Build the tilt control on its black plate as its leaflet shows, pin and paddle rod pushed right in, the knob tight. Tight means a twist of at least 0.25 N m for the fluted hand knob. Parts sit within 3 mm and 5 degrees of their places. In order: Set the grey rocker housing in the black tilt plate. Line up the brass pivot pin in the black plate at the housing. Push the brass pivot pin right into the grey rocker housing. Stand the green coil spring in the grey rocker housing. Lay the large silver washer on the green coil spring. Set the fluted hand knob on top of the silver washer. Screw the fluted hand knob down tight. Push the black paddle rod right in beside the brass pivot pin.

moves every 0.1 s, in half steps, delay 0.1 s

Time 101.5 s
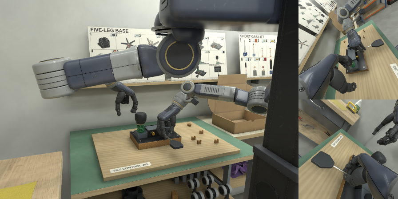C513 R521598471498600494406496465003t516537624i524555626m507555625r490543556l478542551e617554457 L476569466500600500424499435058t515490624i523417625m506417625r490460566l479461560e445521375

R497498512
R498498508
L502498499
R501498502
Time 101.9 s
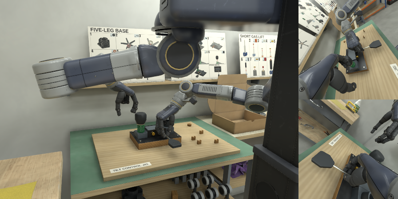C513 R520599474498600494407496465003t516537624i524555626m507555625r490543556l478542551e615552457 L476569466499600500424499435058t515490624i523417625m506417625r490460566l479461560e445521375

hold
hold
R502498500t500507498i499496498m499497498e500494506
R502498499t500502499i499499499m500499499
R502498499t500499500i500501500m500501500
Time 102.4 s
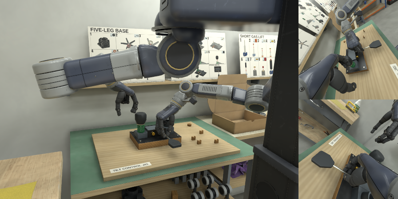C513 R520599474498600494407496465004t516536624i525555626m507555625r490543556l478542551e615552458 L476569466499600500424499435058t515490624i523417625m506417625r490460566l479461560e445521375

Rt500498500i500502500m500502500
Rt500497500i500503500m500503500
R503496497t500496500i500505500m500504500
R503480497t499495500i500508500m500507500r500498504l501498503
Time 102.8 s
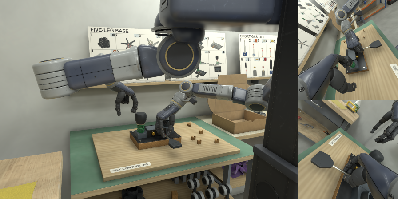C513 R520599474498600494406496465008t516534624i524557626m506557625r490543556l478542551e615552458 L476569466500600500424499435058t515490624i523417625m506417625r490460566l479461560e445521375

R505460497t499497500r500499503l500499503
R517438498i499503500r500498507l500499504
R531424500t499498500i499503500m500503500r500499504l500499502
R553432503t500489500i500510499m500511500l501498504e540482512
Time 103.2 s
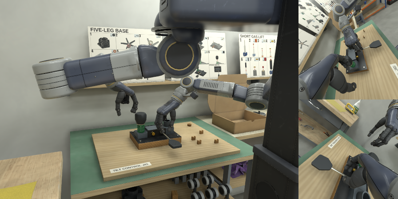C513 R521590474498600494406496465019t515530624i524564626m506564625r490541559l478541554e617550460 L476569466500600500424499435058t515490624i523417625m506417625r490460566l479461560e445521375

R567450505t500487500i500513499m500513500r500500502e552490507
R559466503t500489500i500510500r500500502l501499503
R541478500r500500502
R521488499r500500502l500500502
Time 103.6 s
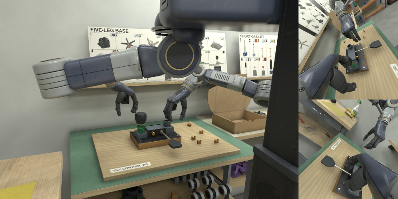C513 R533579475497600495406496465042t515519624i524576625m506576625r490540564l479539558e627548461 L476569466500600500424499435058t515490624i523417625m506417625r490460566l479461560e445521375

Rr500500502
hold
hold
hold
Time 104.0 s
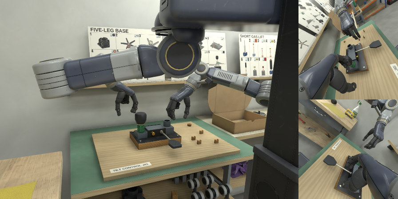C513 R536577475498600494406496465046t515516624i524577626m506577625r490540566l479539560e628548461 L476569466500600500424499435058t515490624i523417625m506417625r490460566l479461560e445521375

hold
hold
hold
hold
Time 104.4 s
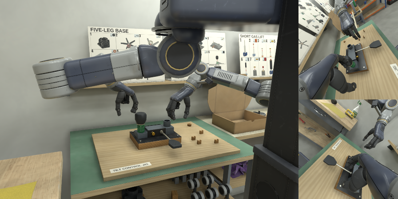C513 R536577475498600494406496465046t515516624i524577626m506577625r490540566l479539560e628548461 L476569466500600500424499435058t515490624i523417625m506417625r490460566l479461560e445521375

hold
hold
hold
hold
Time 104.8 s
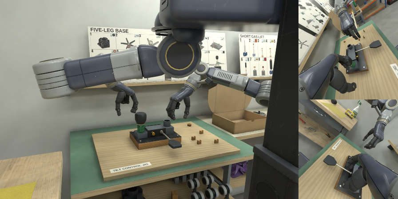C513 R536577475498600494406496465046t515516624i524577626m506577625r490540566l479539560e628548461 L476569466500600500424499435058t515490624i523417625m506417625r490460566l479461560e445521375

done
